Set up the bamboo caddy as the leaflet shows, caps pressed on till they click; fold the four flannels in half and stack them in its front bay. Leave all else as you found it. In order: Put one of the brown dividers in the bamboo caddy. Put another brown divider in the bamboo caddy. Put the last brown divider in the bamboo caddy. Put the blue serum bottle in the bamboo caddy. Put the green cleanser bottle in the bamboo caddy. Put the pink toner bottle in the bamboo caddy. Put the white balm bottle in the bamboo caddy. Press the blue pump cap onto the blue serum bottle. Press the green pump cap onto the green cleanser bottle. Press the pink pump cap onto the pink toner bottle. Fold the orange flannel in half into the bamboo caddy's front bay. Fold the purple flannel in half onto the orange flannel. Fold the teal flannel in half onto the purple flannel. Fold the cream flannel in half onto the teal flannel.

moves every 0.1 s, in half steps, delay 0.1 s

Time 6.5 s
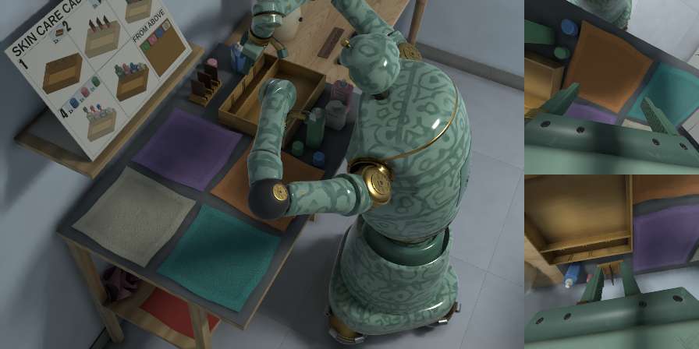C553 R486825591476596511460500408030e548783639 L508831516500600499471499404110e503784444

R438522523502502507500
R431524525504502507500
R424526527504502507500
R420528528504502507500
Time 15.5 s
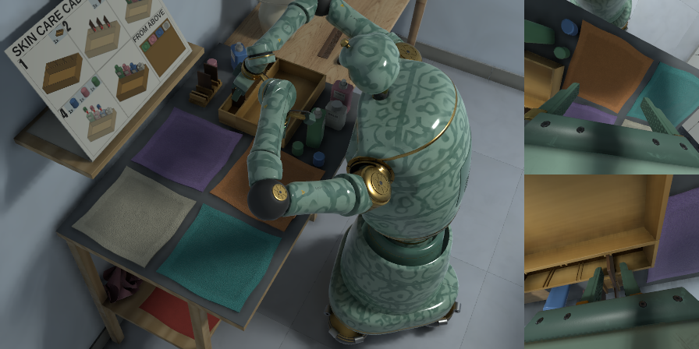C553 R478858597467593518454500411030e542802644 L508831516501600499471499404110e503784444

hold
R501482498
R500462500
R500446500
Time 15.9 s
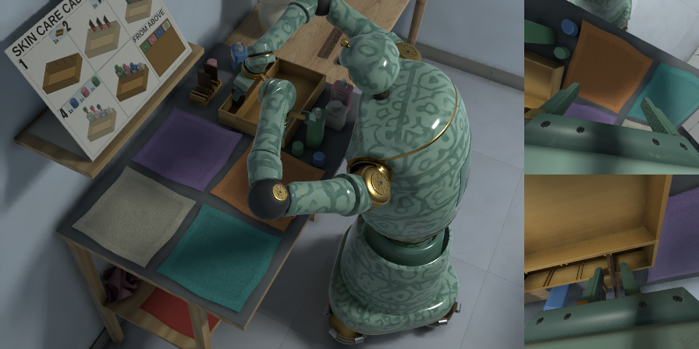C553 R478857597467593518454500411030e542801644 L508831516501600499471499404110e503784444

R493442504
R473456517
R450476532500498500500
R437490543
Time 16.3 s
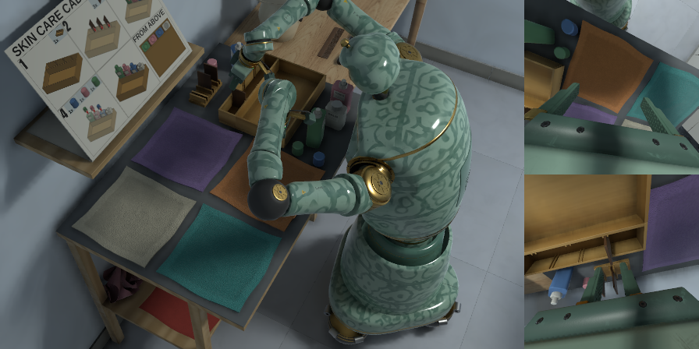C553 R475846599467593517454500411030e543796642 L508831515500600499471499404110e503784444

R432496546499496502500
R430498545
R432500546
R437510541501498502500
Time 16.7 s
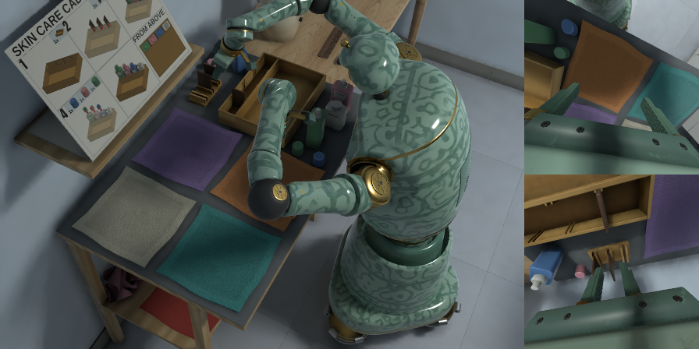C553 R459845609467593516456500410030e539798638 L508831516500600499471499404110e503784444

R449522534
R470540521501498502500
R490552508
R499548502
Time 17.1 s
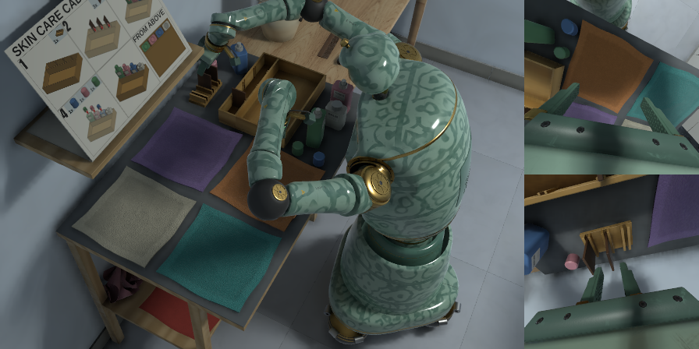C553 R450850615466593516457500410030e536802635 L508831516500600499471499404110e503784444

R502536501500500500500
R501518498
R501506498
hold
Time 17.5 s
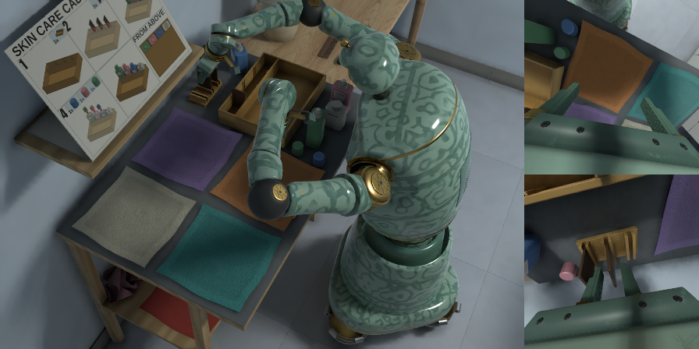C553 R450858615466593516457500410030e535806636 L508831516501600499471499404110e503784444

hold
R502498499500500500470
hold
hold
hold
